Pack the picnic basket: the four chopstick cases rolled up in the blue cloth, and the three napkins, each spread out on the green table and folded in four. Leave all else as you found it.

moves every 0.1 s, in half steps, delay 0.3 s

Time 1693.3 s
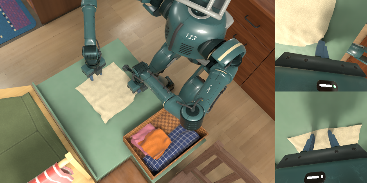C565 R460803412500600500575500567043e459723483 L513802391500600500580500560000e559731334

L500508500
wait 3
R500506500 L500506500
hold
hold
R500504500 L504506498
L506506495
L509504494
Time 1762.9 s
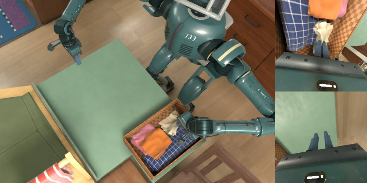C565 R439786422516597480442526577020e459730502 L559787344476591533445460573002e646738332

L506508492498500499500
L506508492497500498500
L506508492495500496500
L506508492
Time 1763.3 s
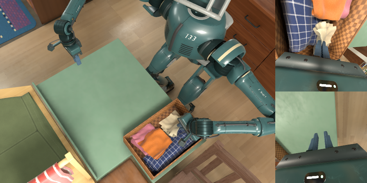C565 R439786422516597480442526577020e459730502 L559789343477592531445461574002e647738332

L506508492497500498500
L506506492495498496500
L506506492495500496500
L506506492495500496500
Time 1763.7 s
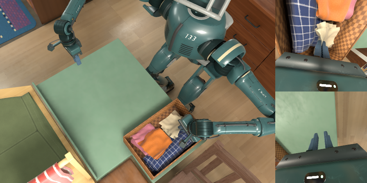C565 R439786422516597480442526577020e459730502 L561791341478593528444464575002e647738332

L505504494
L502502497498500499500
hold
hold
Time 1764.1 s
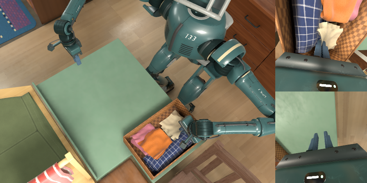C565 R439786422516597480442526577020e459730502 L562792339481595525443469576002e647738332

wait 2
L500500500503498500500
L501500498503496500500
L502500497504496501500
L504500495506494502500
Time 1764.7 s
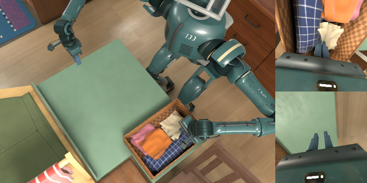C565 R439786422516597480442526577020e459730502 L563792339481595525443469576002e647738332

L505500494508492503500
L505502494506492502500
L504502495507492500500
L504500495507492500500
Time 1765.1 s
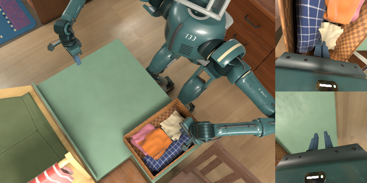C565 R439786422516597480442526577020e459730502 L563792338480594527441466573002e648739333

L504500495506494502500
L502500497504496501500
L501502498504498501500
L501502498502498501500
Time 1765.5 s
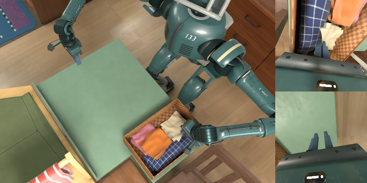C565 R439786422516597480442526577020e459730502 L564792337477592531437462567002e650739334

hold
hold
hold
hold
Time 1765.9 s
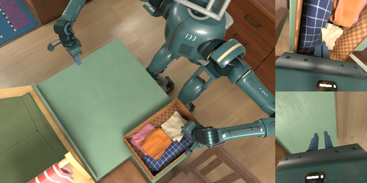C565 R439786422516597480442526577020e459730502 L564793336475591532436460565002e651739335

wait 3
L500498500500500500510
L500498500500500500506
L500498500
L500498500501500498503
L500496500500500500506
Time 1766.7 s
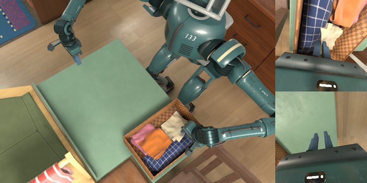C565 R439786422516597480442526577020e459730502 L564792336475591532436460565010e651739335

L500496500500500500500
L503498500
L501498498
L501498498500500500504
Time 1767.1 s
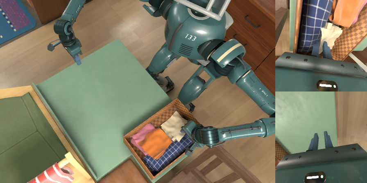C565 R439786422516597480442526577020e459730502 L564792336475591532436460565013e651739335

L500496500
hold
L500498500
L501498498
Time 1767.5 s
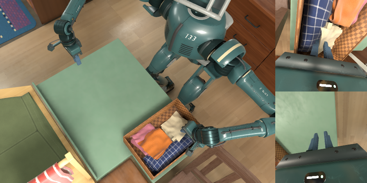C565 R439786422516597480442526577020e459730502 L565791336476591532435460565017e651739335

hold
hold
hold
L500498500
L501496498
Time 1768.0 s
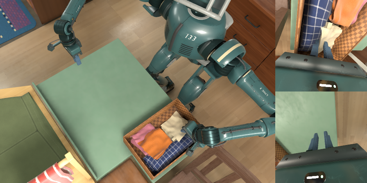C565 R439786422516597480442526577020e459730502 L565791336476591532435460565017e651739335

L501494498
L502492497
L502488497
L505486496
L505486496
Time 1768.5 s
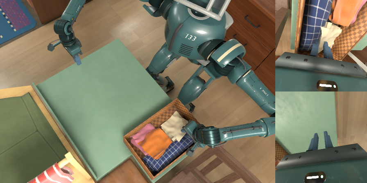C565 R439786422516597480442526577020e459730502 L565790336476591532436460565017e651739335

L504486495
L504486495
L504486495
L504488495
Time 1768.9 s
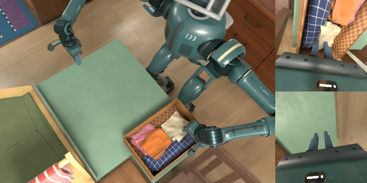C565 R439786422516597480442526577020e459730502 L566787335476591532436460565017e652739336

L504488495
L502488497
L502488497
hold
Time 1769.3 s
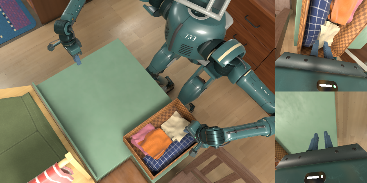C565 R439786422516597480442526577020e459730502 L567784334476591532436460565017e652739336

L501496498
hold
hold
hold
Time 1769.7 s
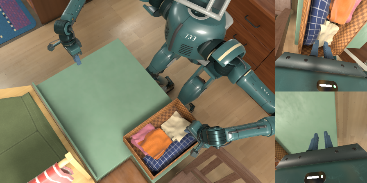C565 R439786422516597480442526577020e459730502 L567782333476591532436460565017e652739336

R500498500 L501494498
R500494500 L502484497497500498500
R500488500502500501500 L504470495494502495500
R499482502503500502506 L502460494491502496505
R499476502505500504500 L499450494488502493500
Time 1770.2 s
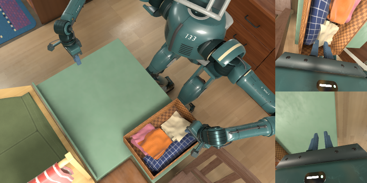C565 R439785422516597480442525577020e459730502 L568781333476592532435460565017e652739336

R500470500505500504509 L494442498485504489506
R500470500505500504500 L485444507485504489500
R502472504505500504505 L474448515487504491506
R504472505503500502500 L466456522487504491500e446472473
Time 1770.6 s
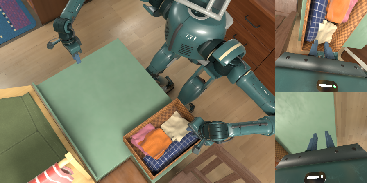C565 R439781422514597482441522578030e459728502 L568771332481595525435469569026e650738334

R502474507503500502504 L461460526489504492505e442464475
R502478504503500502500 L459466529490502493500
R504478505505500504504 L458470531490502493505
R504476505505500504500 L454474533490504493500
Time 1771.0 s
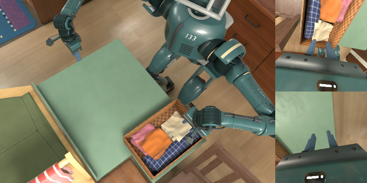C565 R439774423511598485441519578041e460725501 L562760335488598515435481573038e640733328

R504476505503500502504e504478498 L454480536489504495506
R502474504503500502500e504480498 L453484537488502493500
R502472504505500504505 L456486537489502492505
R502474504505500504500 L454488538490502493500
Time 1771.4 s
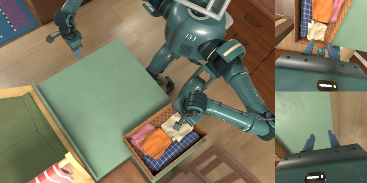C565 R440770424509599488440515579049e460723501 L552754342494599508436490576048e626726324

R502474504505500504505 L453490540490504493505
R501474506505500504500 L453490540490504493500
R501474506505500504504 L454492538490502493505
R501476506505500504500 L455492541492502494500
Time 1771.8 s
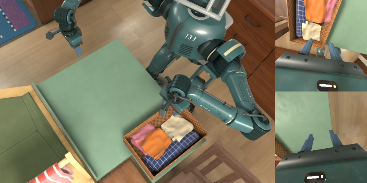C565 R440764425506599491440511579058e461719501 L542751350500600500437500577059e610719322

R500478503505500504505 L455494541492502494504e437460525
R499478504 L455494541492502494500e438458531
R501478506503500502504 L456494542492502494504e440460535
R501478506506500502500 L455496544494502495500e438468537
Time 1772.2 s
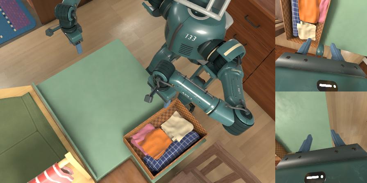C565 R441759426504600495440506580067e462716500 L532749359506600493438509578068e593712325

R500480503506500502504 L456498542494502495504e440476538
R500482503503500502500 L462500539495502496500e450474538
R499484504503500502504 L468500534495502496503e463470537
R499488502 L477498525e474478528
